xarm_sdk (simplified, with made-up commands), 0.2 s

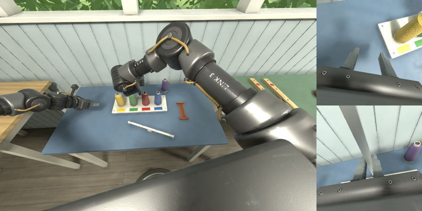R 699 -22 211, 88 -17 -44, -20 -98 0, 15. L 665 287 94, 48 -43 -76, -66 -75 0, 50. Base. Head -14 52. Camera 123 -18 639, 60 -15 -79, -25 -97 0
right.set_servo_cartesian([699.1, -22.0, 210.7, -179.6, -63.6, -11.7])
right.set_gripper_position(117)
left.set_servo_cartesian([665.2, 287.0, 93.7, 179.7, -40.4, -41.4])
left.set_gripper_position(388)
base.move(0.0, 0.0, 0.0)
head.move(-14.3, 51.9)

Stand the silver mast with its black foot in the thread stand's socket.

right.set_servo_cartesian([699.3, -21.8, 198.4, -179.6, -64.1, -11.6])
right.set_gripper_position(0)
left.set_servo_cartesian([665.3, 286.8, 93.6, 179.8, -40.4, -41.4])
